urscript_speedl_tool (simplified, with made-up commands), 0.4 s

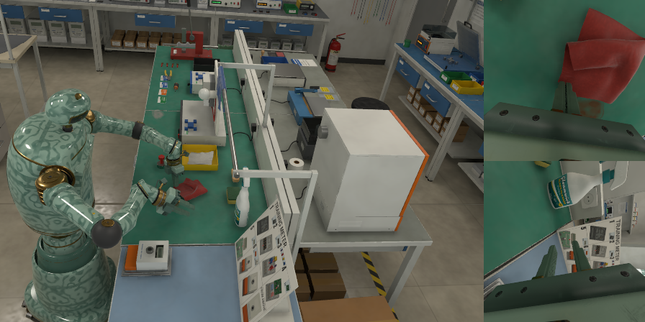R -106 1138 1215, 86 50 10, 50 -87 4, 30. L -205 1284 1554, 8 99 -8, 62 -12 -77, 1. Base. Camera 2107, 6 58 81, 100 -9 0

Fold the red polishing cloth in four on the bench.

right: speedl(in_tool([0.000, 0.000, 0.000, 0.00, 0.00, 0.00]), a=5)
right: rq_move(185)
left: speedl(in_tool([0.008, -0.003, 0.007, 0.01, 0.02, 0.00]), a=5)
left: rq_move(218)
set_base([0.000, 0.000, 0.000])
